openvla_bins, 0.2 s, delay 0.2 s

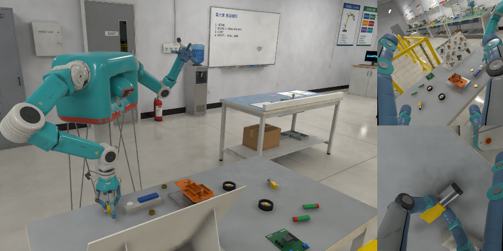R -306 306 1082, -3 95 30, 90 -11 42, 12, tips 0 -14 122, 85 0 117, 0 12 122, -86 0 117. L -20 -375 1537, 2 38 -92, -92 -35 -16, 126, tips 0 73 123, 73 0 123, 0 -73 123, -73 0 123. Base. Camera 1498, 2 -95 -30

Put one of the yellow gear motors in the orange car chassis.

130 116 125 127 129 125 0 128 128 128 128 128 128 128 128 128 129 128 129 128 128 128 128 128 128 255 128 128 128 128 128 128 128 128 128 128 128 128 128 128 128
